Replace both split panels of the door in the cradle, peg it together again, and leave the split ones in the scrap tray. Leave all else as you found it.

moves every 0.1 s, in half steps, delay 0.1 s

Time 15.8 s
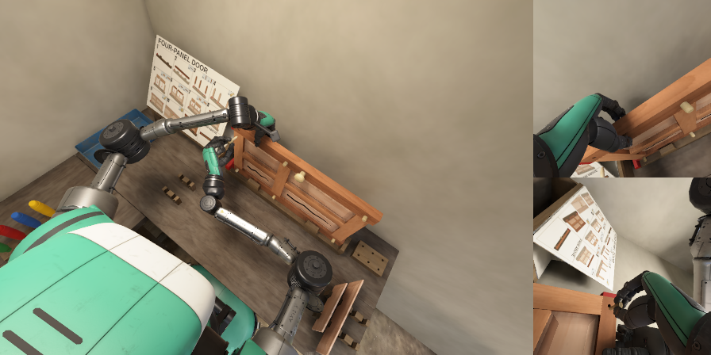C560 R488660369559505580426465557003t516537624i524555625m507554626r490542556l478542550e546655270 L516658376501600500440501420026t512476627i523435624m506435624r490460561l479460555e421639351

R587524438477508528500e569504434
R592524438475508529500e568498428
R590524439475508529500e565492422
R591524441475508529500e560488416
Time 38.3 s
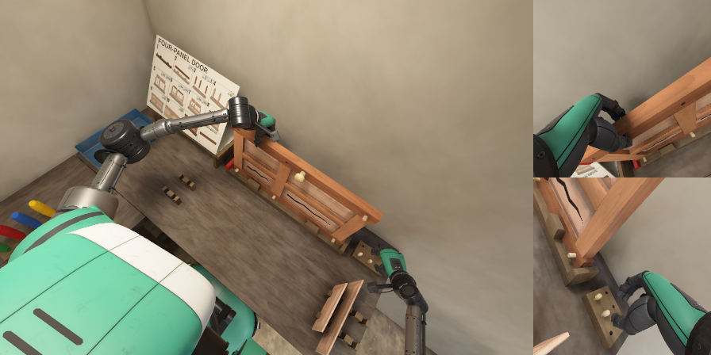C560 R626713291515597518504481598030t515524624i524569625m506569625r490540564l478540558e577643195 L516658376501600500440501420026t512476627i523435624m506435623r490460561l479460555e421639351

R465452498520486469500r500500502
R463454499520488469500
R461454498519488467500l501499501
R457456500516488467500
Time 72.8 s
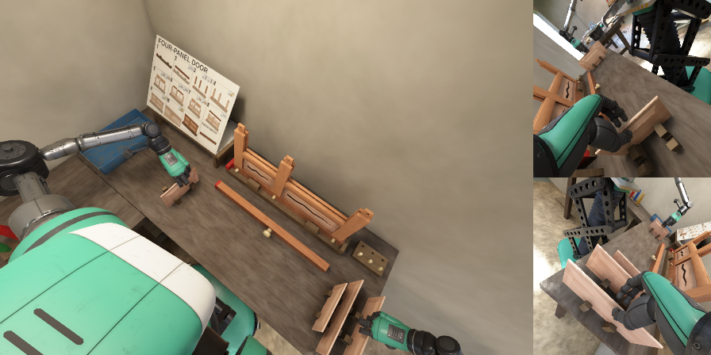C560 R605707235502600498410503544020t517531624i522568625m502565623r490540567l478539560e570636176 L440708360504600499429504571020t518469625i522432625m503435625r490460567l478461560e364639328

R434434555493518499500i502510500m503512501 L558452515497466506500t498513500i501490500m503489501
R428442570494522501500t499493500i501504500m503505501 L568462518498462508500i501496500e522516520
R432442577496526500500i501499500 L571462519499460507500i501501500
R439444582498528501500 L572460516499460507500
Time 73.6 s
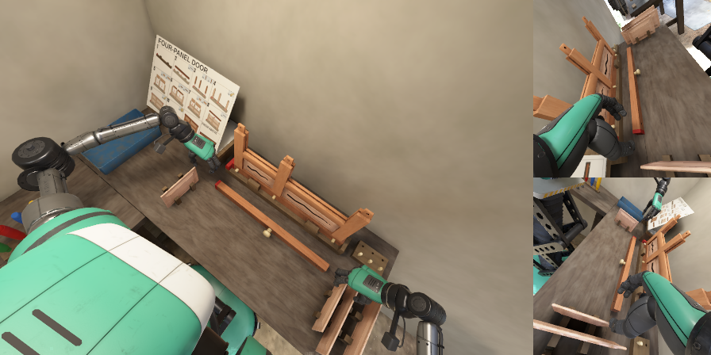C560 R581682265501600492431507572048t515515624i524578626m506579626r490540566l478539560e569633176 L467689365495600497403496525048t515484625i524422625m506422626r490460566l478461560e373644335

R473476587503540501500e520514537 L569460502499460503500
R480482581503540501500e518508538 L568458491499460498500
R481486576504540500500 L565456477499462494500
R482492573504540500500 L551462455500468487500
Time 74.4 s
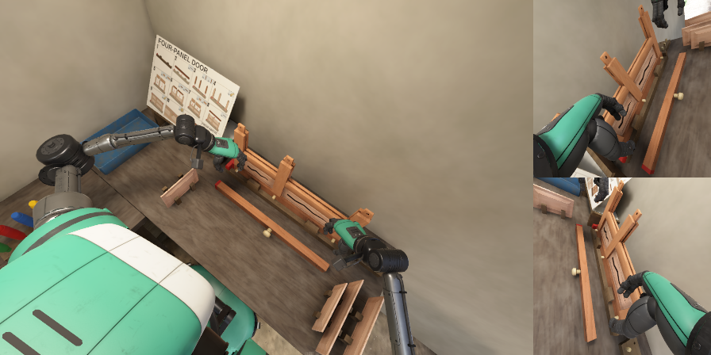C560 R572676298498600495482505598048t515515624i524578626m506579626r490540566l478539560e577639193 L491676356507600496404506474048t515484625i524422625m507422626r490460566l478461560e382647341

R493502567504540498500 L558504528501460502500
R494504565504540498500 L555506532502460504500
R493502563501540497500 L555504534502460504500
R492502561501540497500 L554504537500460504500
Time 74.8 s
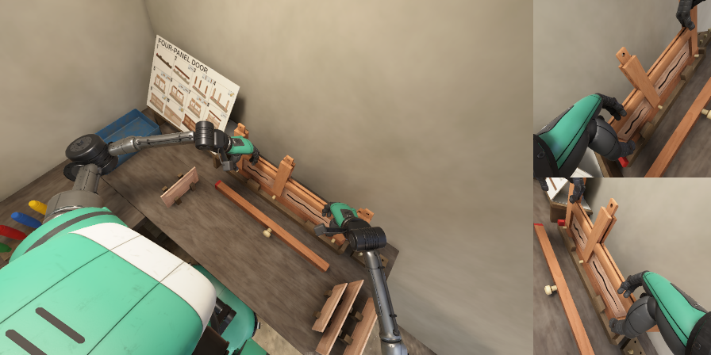C560 R570677313498600497511503599048t515515624i524578626m506579626r490540566l478539560e578642205 L503677362507600499415505448048t515484625i524422625m507422626r490460566l478461560e395651345

R492504561502540499500 L556506541501460506500
R493506563502540499500 L556512542501460506500e584498510
R494506562502540499500 L553516540501462506500
R493510560503540496500 L536524529500474504500
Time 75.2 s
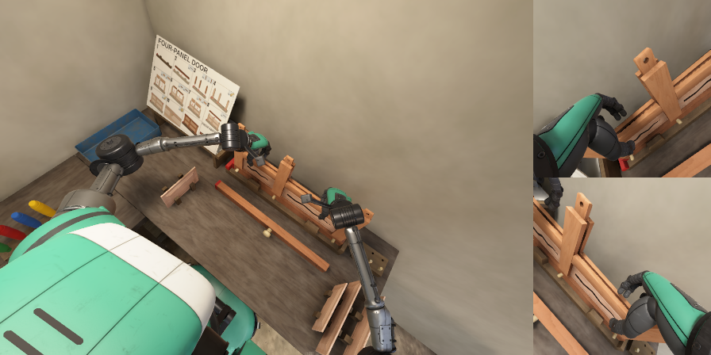C560 R568677326499600498539502592048t515515624i524578626m506579626r490540566l478539560e578644220 L515678371503600500433502426048t515484625i524422625m507422626r490460566l478461560e412652348

R492514558503538496500 L516532514501488502500
R492524540501526497500 L503524505501496502500
R495530521502512499500
R500522504500504500500 L500500500
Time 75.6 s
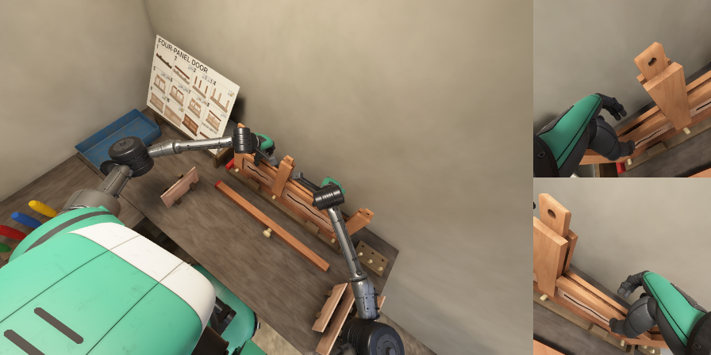C560 R567681336500600499559501581048t515515624i524578626m506579626r490540566l478539560e575646234 L518684374501600500440500420048t515484625i524422625m507422626r490460566l478461560e420654348

R502508499500502500500
hold
hold
R498504501t500503500i500497500m500497500 L496504500t500497500i500503500m500503500
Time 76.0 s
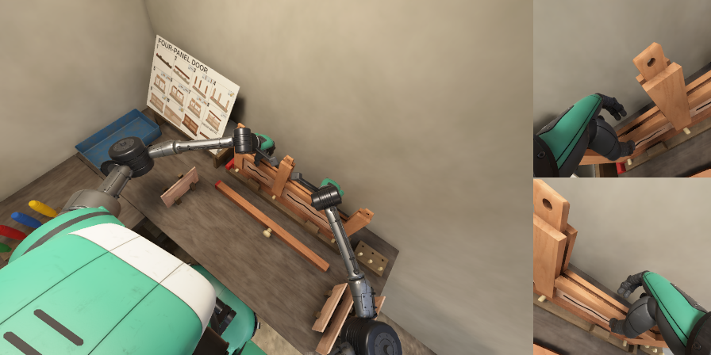C560 R568683337500600499560501580048t515515624i524578626m506579626r490540566l478539560e575647234 L519684374501600500440501420048t515484625i524422625m507422626r490460566l478461560e420654348

R498512501t500505500i500494500m500494500 L496510500t500495500i500505500m500505500
R500520500 L497518499t500495500i500505500m500505500
R500524500t500504500i500494500m500494500 L499524498t500495500i500505500m500505500
R500524500t500504500i500494500m500494500 L500526500t500496500i500505500m500505500
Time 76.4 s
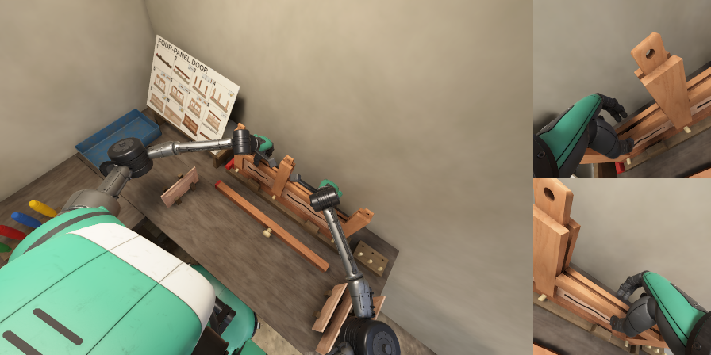C560 R567686337500600499560501580038t515520624i524572626m506573626r490540566l478539560e574648234 L518686374501600500440501420038t516480625i524427625m507427626r490460566l478461560e419654348

R500522500t500504500i500494500m500494500 L500524500499498498500t499496500i500505500m500506500
R500518500t500504500i500494500m500494500 L500518500t499495500i500505500m500506500
R499514498t499504500i500494500m500494500 L500514500500500500500t500495500i500505500m500506500
Rt500501500i500498500m500499500 Lt500500499i500505500m500501500
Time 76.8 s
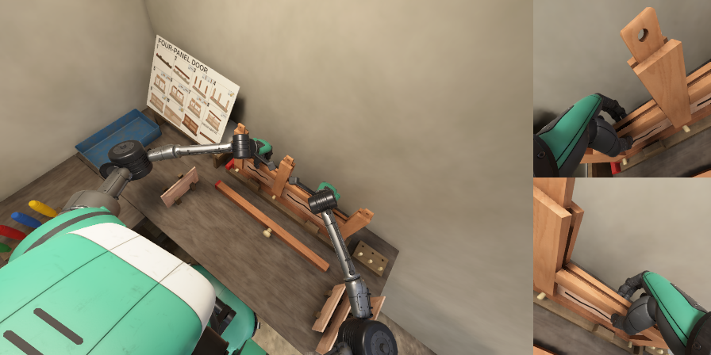C560 R567691337500600499560501580028t515523625i524566626m506566626r490540566l478539560e574650234 L518691374502600500441501419028t515476625i524433625m507433626r490460566l478461560e418657347

Rt500508498i499496498m500497498r500500499l501500499 Lt500495499i500501500m500502499
Rt501516496i499492497m499493497r500500497l501500497 Lt501487497i499504499m499505498r500500498l501500498
Rt502521494i498490497m499490496 Lt502479495i499507498m499509497r500500497
R500500500t502519495r500500497l501500497 Lt502478494i499509497m499510496r500500497l501500497
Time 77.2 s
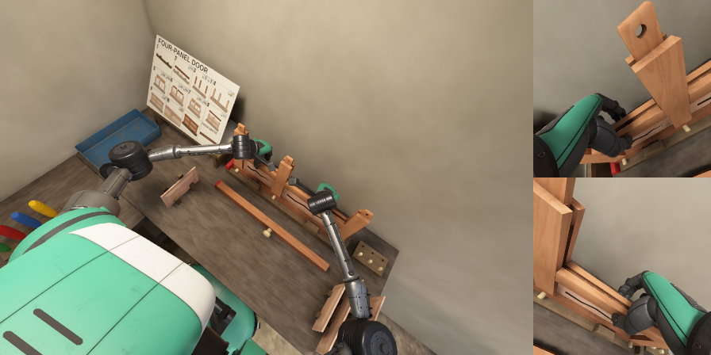C560 R567691337500600499560501580026t515525624i524565625m506565625r490540564l479539558e574650234 L518691374501600500440501420026t515475624i524434626m506434626r490460565l479461559e419657347

Rt502520495i498488497m500490496r500500497l501501498 Li499510497m500511496r500500497
Rr500500497l501501498 Lr500500497l501500498
Rr500500497l500500498 Lr500500497l500500498
Lr500500497l500500498
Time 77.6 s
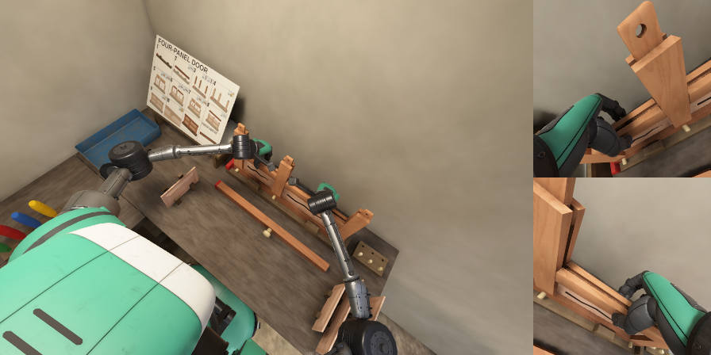C560 R567691337500600499560501580025t515525624i523565626m506565625r490540561l479540555e574650234 L518692374501600500440501420025t515474624i524434625m507434625r490460562l479461556e419657347

Rr500501497l500500498
Lr500499497l500499498
hold
R500498500r500501498l500501499 L500496500
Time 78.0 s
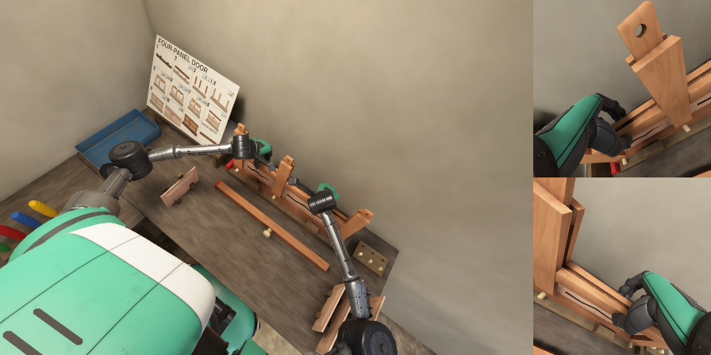C560 R567691337500600499560501580025t515525624i523565626m506565625r490541558l479540553e574650234 L518691374501600500441501420025t515474624i524434625m507434625r490460559l479460553e419657347

R500482500 L499482498r500499498l500499498
R500462500e504480503 L499462498
R500432500r499501499l500501499e505468504 L499434498
R499412498e504466507 L499414498r499498499
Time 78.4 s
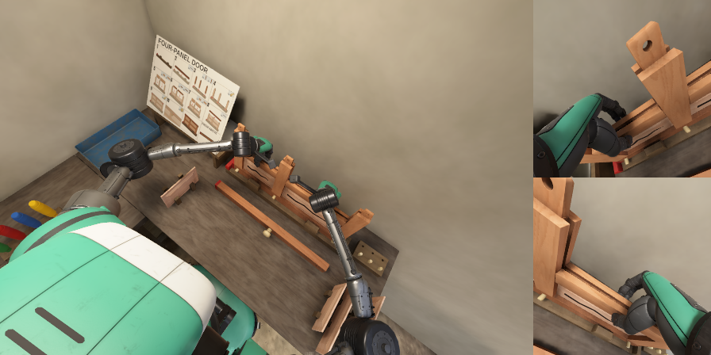C560 R567686337500600499560501580025t515525624i523565626m506565625r490541557l478541552e574649234 L518687374501600500441500420025t515474624i524434625m507434626r490459556l478459551e419656347

R497400499e502462512 L499400498
R498398501 L497400499
R501396502 L500400500
R499400498 L499402498e522452507
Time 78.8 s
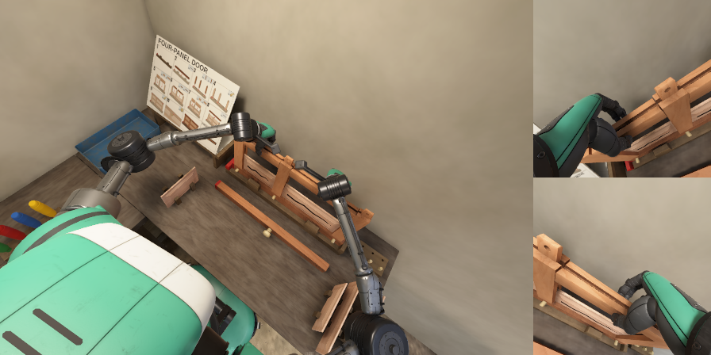C560 R567666337500600499560500580025t515525624i523565626m506565625r490542556l478542551e575641237 L518666374501600500441501420025t515474624i524434625m507434626r490457556l478459551e422648349

R494402492 L494402492e516450505
R485410481 L485408481
R468444456 L468442456
R454490434500498500500 L452486435
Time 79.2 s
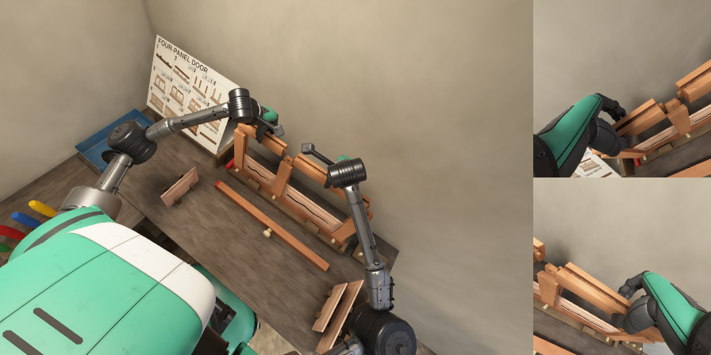C560 R566647334500600499560500580025t515525624i523565626m506565625r490542556l478542551e574633239 L516647371501600500441501420025t515474624i524434625m507434626r490457556l478459551e425639350

R460544437 L454540438
R474582451500498500500e516534441 L467578454
R483602459e512536442 L474602464e452544494
R487604462498496501500 L475604466e451540490
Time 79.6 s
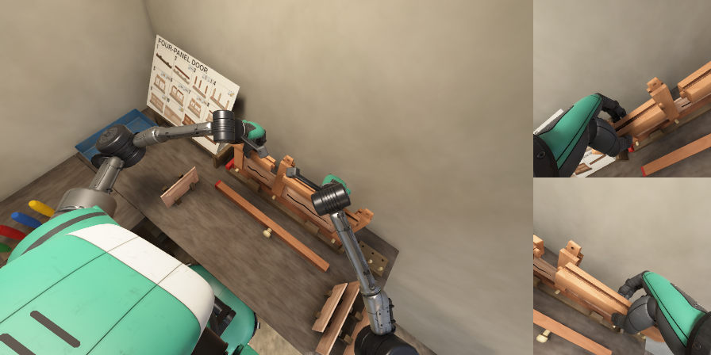C560 R558658322501600500559499581025t515525624i523565626m506565625r490542556l478542551e577637230 L507657360501600500440501420025t515474624i524434625m507434626r490457556l478459551e416644350

R486600460 L474600464e452540487
R484600457 L473600462e454538486
R483600455500498500500 L473600462e460536485
R486598456 L471598463e461532482
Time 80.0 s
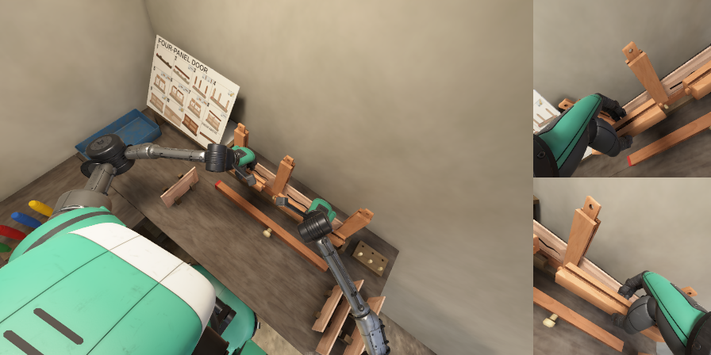C560 R555679314500600500557500582025t515525624i523565626m506565625r490542556l478542551e578644218 L502679352501600500440501420025t515474624i524434625m507434626r490457556l478459551e406652348

R487598455 L471600463499498503500e461532482
R488596452 L470598464e465528480
R486596448 L469598462e462530479
R484594445 L467596463e464526479
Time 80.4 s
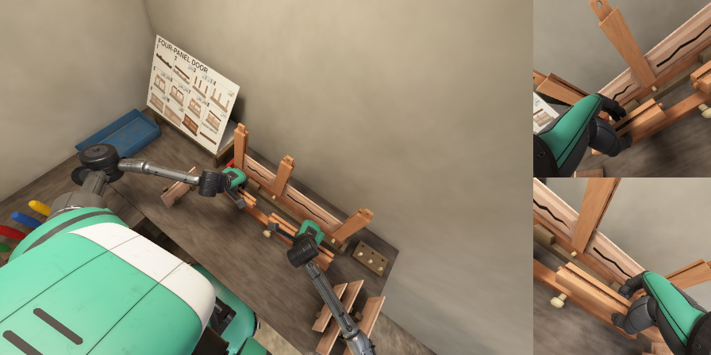C560 R553700304500600500557500582025t515525624i523565626m506565625r490542556l478542551e577649207 L496700344500600500441500419025t515474624i524434625m507434626r490457556l478459551e398659344

R484594445498502501500 L465596464e465526478
R484590445 L466594466e470524477
R486586448500502500500 L469590467e475524479
R488574456500502500500 L474578473e483520482
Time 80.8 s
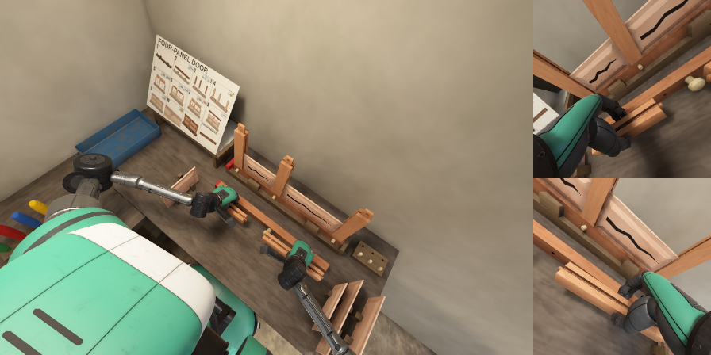C560 R549720293500600500558501582025t515525624i523565626m506565625r490542556l478542551e575653199 L489720337500600500441500419025t515474624i524434625m507434626r490457556l478459551e391664339

R492558472 L484560483
R496542488499502498500 L493544495
R499532498t503520494m499491497r500501500 L499532498
R500526500500500500500 L500526500
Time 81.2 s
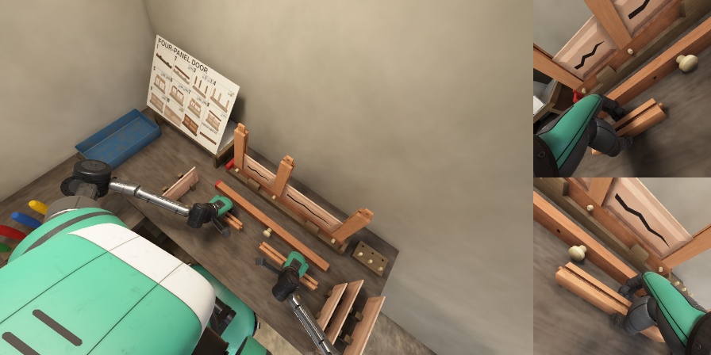C560 R548732288500600500559500581025t515525624i523565626m506565625r490542556l478542551e573657196 L486732334500600500441500419025t515474624i524434625m507434626r490457556l478459551e389668336

R500514500 L500514500502500499500
hold
hold
hold
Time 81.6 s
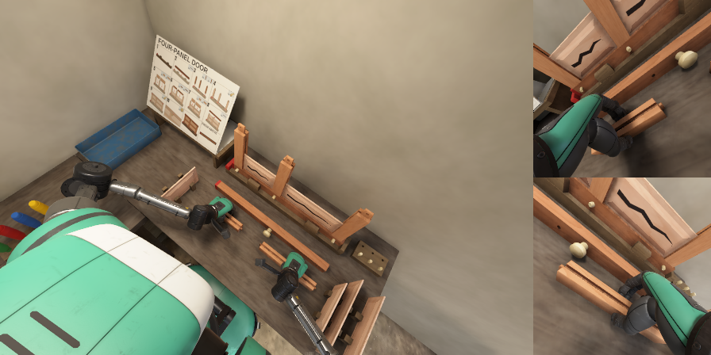C560 R548734288500600500559500581025t515525624i523565626m506565625r490543556l478542551e573658196 L486734334501600500441501419025t515474624i524435625m507435625r490457556l478459551e389669335

Rt501510498i500494499m500496499 L498506501t501489498i499505499m500505499
Rt500501500i500500501m500499500 L498504501t500499500i500499500m500500501
R502502499t500499500i500501500m500501500 Lt500501500m500499500
Rt500499500i499502500m500502500 L498502501t500501500i500499500m500499500
R500498500t500499500i500502499m500502500 Lt500502500i500498500m500498499
